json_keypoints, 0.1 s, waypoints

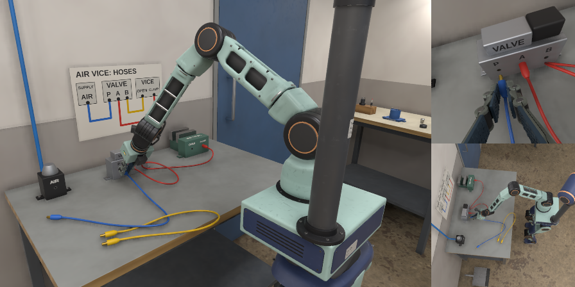R 721 141 55, 67 0 -74, 0 -100 0, 15. Base. Camera -303 623 540, 69 -65 -32, -68 -73 1
{"arm": {"points": [640.0, 140.4, 143.8, 720.6, 158.2, 55.0, 720.8, 123.7, 55.0]}, "base": [0.0, 0.0, 0.000]}

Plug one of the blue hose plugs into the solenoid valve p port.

{"arm": {"points": [649.5, 141.1, 143.6, 730.2, 152.2, 54.9, 730.3, 132.2, 54.8]}, "base": [0.2, -0.4, 0.000]}
